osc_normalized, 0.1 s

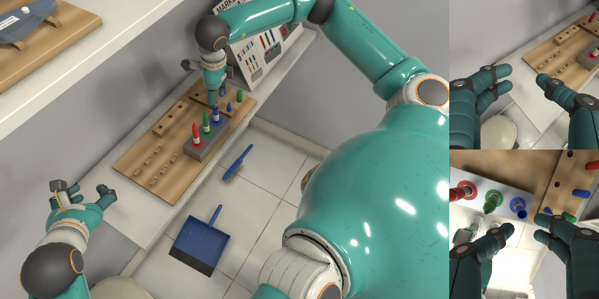R 512 -35 161, 12 -13 -98, 52 -84 17, 24, tips 0 -21 146, 12 20 147, -12 20 147. L 474 372 223, 70 -43 -57, -54 -84 -2, 29, tips 0 24 145, 12 -23 146, -12 -22 146. Base. Camera 64 391 790, 40 -41 -82, -73 -69 -2

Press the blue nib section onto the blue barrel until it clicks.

[0.012, -0.076, -0.048, 0.006, 0.005, -0.104, 0.63, 0.000, 0.000, 0.000, 0.000, 0.000, 0.000, 0.000, 0.000, 0.000, 0.000, 0.000, 0.000, 0.000, 0.000, 0.000, 0.54, 0.000, 0.000, 0.000, 0.000, 0.000, 0.000, 0.000, 0.000, 0.000, 0.000, 0.000, 0.000]
